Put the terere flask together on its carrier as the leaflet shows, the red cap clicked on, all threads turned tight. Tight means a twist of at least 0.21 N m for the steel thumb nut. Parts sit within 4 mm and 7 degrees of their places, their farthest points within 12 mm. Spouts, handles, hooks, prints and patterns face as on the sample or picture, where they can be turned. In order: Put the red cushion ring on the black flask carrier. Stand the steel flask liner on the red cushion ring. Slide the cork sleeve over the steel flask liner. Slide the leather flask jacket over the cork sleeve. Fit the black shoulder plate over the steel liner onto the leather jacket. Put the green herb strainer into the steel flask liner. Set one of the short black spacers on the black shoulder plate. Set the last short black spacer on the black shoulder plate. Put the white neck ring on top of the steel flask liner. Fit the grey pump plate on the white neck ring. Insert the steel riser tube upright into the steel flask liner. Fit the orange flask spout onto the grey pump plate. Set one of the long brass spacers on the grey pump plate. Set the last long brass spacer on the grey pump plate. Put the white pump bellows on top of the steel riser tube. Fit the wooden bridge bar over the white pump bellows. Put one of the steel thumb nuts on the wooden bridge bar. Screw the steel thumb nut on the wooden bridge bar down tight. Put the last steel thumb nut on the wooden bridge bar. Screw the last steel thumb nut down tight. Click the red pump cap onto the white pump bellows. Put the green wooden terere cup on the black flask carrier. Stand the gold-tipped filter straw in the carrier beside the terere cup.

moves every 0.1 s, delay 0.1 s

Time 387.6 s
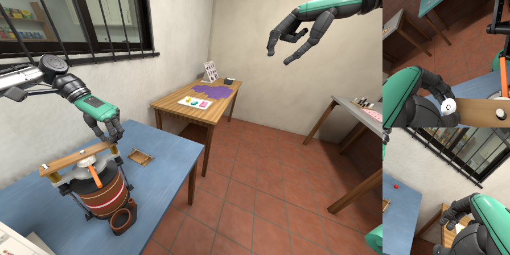C534 R559506347473594520424466556031t515524624i524569626m506569625r490540566l478539559e617534280 L436571332500600500402500518019t519471624i524437625m506437626r490457556l478458551e398531261 E481527

hold
L500498499t494465484
hold
hold
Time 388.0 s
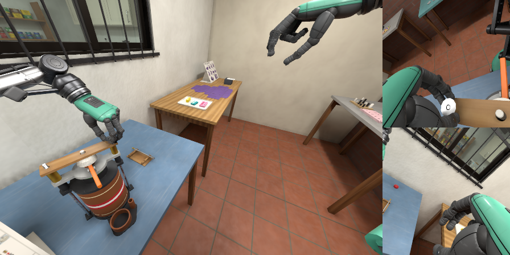C534 R559506347473594520424466556031t515524624i524569626m506569625r490540566l478539559e617534280 L436571332500600499402500518019t517471624i524437625m506436626r490457556l478458551e397531260 E481527

hold
hold
Lm499519491
L500498500500504500500
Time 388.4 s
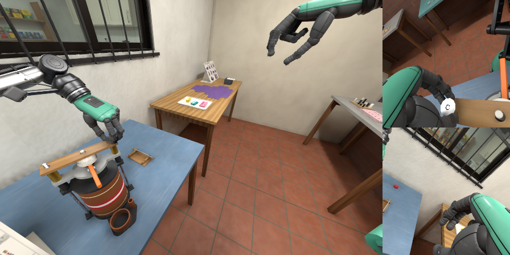C534 R559506347473594520424466556031t515524624i524569626m506569625r490540566l478539559e617534280 L436571332500600499402500518019t516470624i524437625m506436626r490457556l478458551e397531260 E481527

L500498500500512501500
L500498500500520501500
L500498500500523500500e521494517
L500498500500520500500
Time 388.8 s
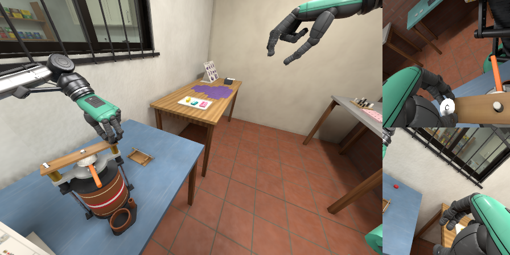C534 R559506347473594520424466556031t515524624i524569626m506569625r490540566l478539559e617534280 L436571332500600499407500537019t515470624i524437625m504435626r490457556l478458551e401531264 E481527

L500498499500511501500t497466485m501520490
hold
L500498499
hold
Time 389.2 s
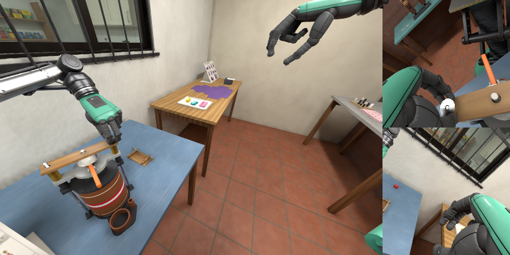C534 R559506347473594520424466556031t515524624i524569626m506569625r490540566l478539559e617534280 L436571332500600499413500549019t515471624i524438625m506435626r490457556l478458551e406530267 E481527

hold
L500498500500500500500t498478492i498509497m500512495
L500498500500498500500t500496499i500502499m500502499
L500498500500494500500t500501500i500499500m500499500
